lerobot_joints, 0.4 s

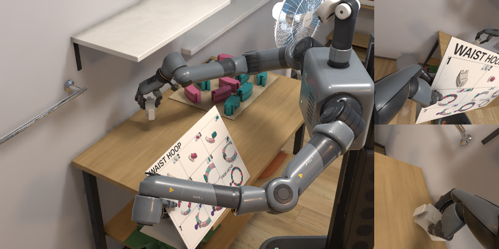R joints 39 50 -34 96 32 -75 32, 679 -290 134, 2 -22 -98, 100 6 1, 32, tips 17 21 123, 26 69 125, 6 70 124, -14 67 121. L joints 45 48 -15 60 97 -104 13, 581 301 148, -67 -55 -50, -74 44 51, 0, tips 17 -39 124, 24 -51 125, 6 -53 124, -13 -53 121. Torso joints 614. Camera 510 1409 1205, 1 -82 -57, -100 0 -2
{"right_j1.pos": 38.7, "right_j2.pos": 49.9, "right_j3.pos": -34.2, "right_j4.pos": 95.6, "right_j5.pos": 32.3, "right_j6.pos": -74.6, "right_j7.pos": 31.6, "right_grip.pos": 33, "right_thumb_x.pos": 17.3, "right_thumb_y.pos": 21.4, "right_thumb_z.pos": 123.5, "right_index_x.pos": 25.6, "right_index_y.pos": 69.5, "right_index_z.pos": 124.7, "right_middle_x.pos": 5.6, "right_middle_y.pos": 69.7, "right_middle_z.pos": 124.5, "right_ring_x.pos": -14.4, "right_ring_y.pos": 67.2, "right_ring_z.pos": 121.1, "left_j1.pos": 45.1, "left_j2.pos": 47.7, "left_j3.pos": -14.9, "left_j4.pos": 60.3, "left_j5.pos": 96.9, "left_j6.pos": -103.7, "left_j7.pos": 13.1, "left_grip.pos": 0, "left_thumb_x.pos": 17.2, "left_thumb_y.pos": -38.6, "left_thumb_z.pos": 123.8, "left_index_x.pos": 23.8, "left_index_y.pos": -51.3, "left_index_z.pos": 125.2, "left_middle_x.pos": 5.6, "left_middle_y.pos": -52.7, "left_middle_z.pos": 124.1, "left_ring_x.pos": -13.1, "left_ring_y.pos": -52.9, "left_ring_z.pos": 120.8, "t1.pos": 614.4}

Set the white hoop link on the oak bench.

{"right_j1.pos": 38.3, "right_j2.pos": 49.0, "right_j3.pos": -35.1, "right_j4.pos": 95.9, "right_j5.pos": 25.6, "right_j6.pos": -84.1, "right_j7.pos": 47.2, "right_grip.pos": 18, "right_thumb_x.pos": 20.3, "right_thumb_y.pos": 54.5, "right_thumb_z.pos": 112.3, "right_index_x.pos": 23.6, "right_index_y.pos": 50.0, "right_index_z.pos": 118.8, "right_middle_x.pos": 5.6, "right_middle_y.pos": 59.4, "right_middle_z.pos": 121.6, "right_ring_x.pos": -14.4, "right_ring_y.pos": 62.3, "right_ring_z.pos": 119.5, "left_j1.pos": 45.2, "left_j2.pos": 47.8, "left_j3.pos": -14.9, "left_j4.pos": 60.4, "left_j5.pos": 96.9, "left_j6.pos": -103.8, "left_j7.pos": 13.3, "left_grip.pos": 0, "left_thumb_x.pos": 24.0, "left_thumb_y.pos": -72.6, "left_thumb_z.pos": 105.8, "left_index_x.pos": 21.8, "left_index_y.pos": -30.5, "left_index_z.pos": 116.3, "left_middle_x.pos": 5.6, "left_middle_y.pos": -46.9, "left_middle_z.pos": 121.4, "left_ring_x.pos": -13.1, "left_ring_y.pos": -47.2, "left_ring_z.pos": 118.1, "t1.pos": 613.4}
